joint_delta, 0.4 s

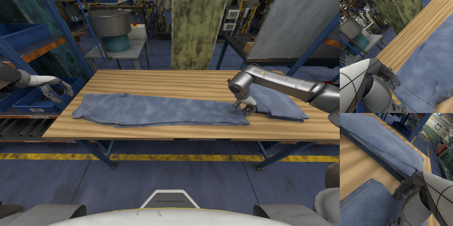R joints 60 67 -62 94 -123 105 -55, 587 -415 18, 0 4 -100, 1 -100 -4, 43, tips 13 19 134, 25 78 136, 6 77 136, -11 79 131. L joints 15 81 -3 103 86 -66 -2, 585 553 132, 0 0 -100, -94 34 0, 41, tips 14 -22 134, 25 -80 135, 7 -79 136, -11 -80 131. Torso joints 629. Base. Head 0 49. Camera 132 1 525, 66 0 -75, 0 -100 0

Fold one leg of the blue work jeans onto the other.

R502491497500497506508487t501506500i500492500m500492500r500492500 L502500499499500499500501t500500500i500500500m500500500r500500500 B500500500 E500500
